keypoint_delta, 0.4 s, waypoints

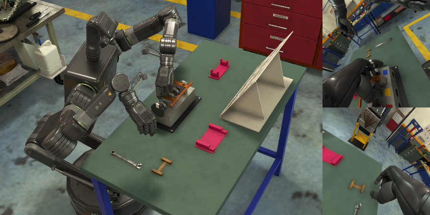R -127 1068 1064, 0 100 0, 73 0 -68, 10, tips 15 29 125, 15 65 126, 6 44 74, -10 40 66, -21 39 59. L -78 1145 1364, 0 100 0, 23 0 97, 12, tips 18 -28 107, 18 -66 108, 7 -44 73, -10 -40 64, -22 -40 58. Camera 2119, -5 67 74, 100 7 0

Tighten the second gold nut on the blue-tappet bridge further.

R500500500t500499500i500500500m500500500r500500500l501500499 L506477508502500514497500485t498510500i499490499m500500500r500500502l500500501
